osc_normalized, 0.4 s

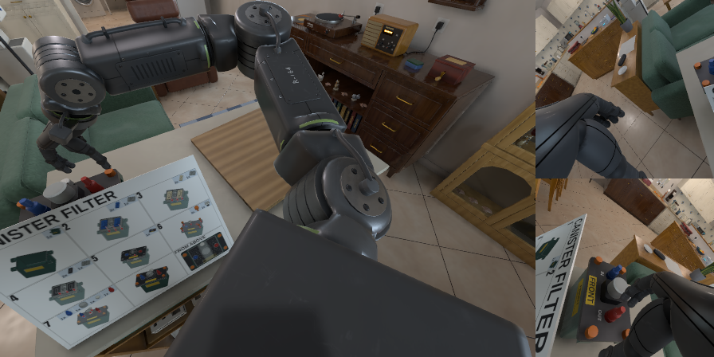R 546 -141 1105, 0 -1 -100, 87 50 0, 62, tips 12 2 105, 20 76 105, 5 77 105, -8 34 55, -18 33 50. L 514 243 1244, 0 0 -100, -100 0 0, 81, tips 13 10 103, 18 -89 104, 3 -90 105, -11 -90 102, -24 -88 86. Base. Head -63 52. Camera 88 -67 1409, 28 -55 -78, -89 -45 0

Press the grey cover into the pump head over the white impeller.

done
